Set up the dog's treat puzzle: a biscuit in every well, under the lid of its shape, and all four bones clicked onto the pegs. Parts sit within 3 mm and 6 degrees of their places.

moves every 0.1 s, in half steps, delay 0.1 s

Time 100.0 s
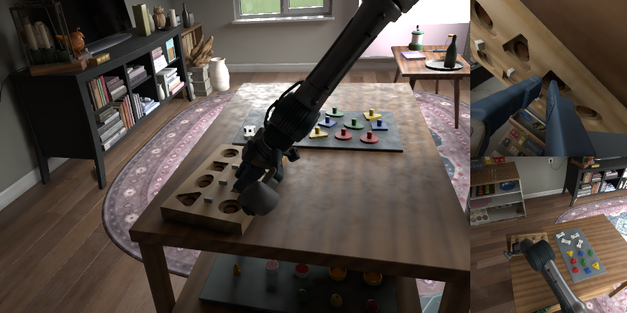C529 R492628439453581535491534407013e590508425

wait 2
R501500497
hold
R500500496
hold
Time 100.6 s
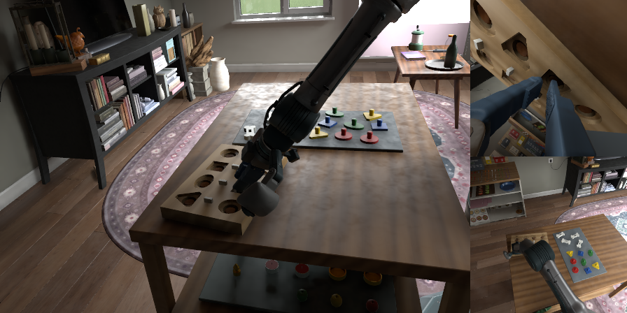C529 R492628438453581535491535407013e590508424

R501498497
hold
hold
hold
R503476501500500500512
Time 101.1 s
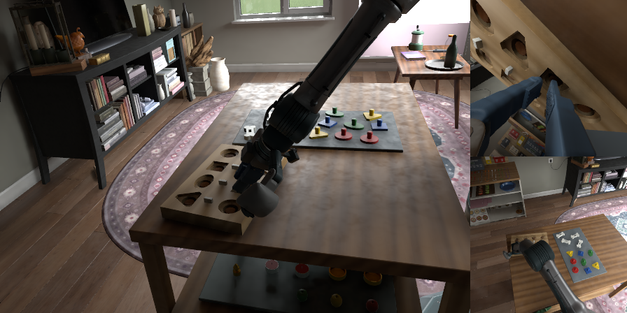C529 R491628438453581535491535407013e589508424

R505454504
R518436522496492500500
R536440543492486498500
R554458565488478496500
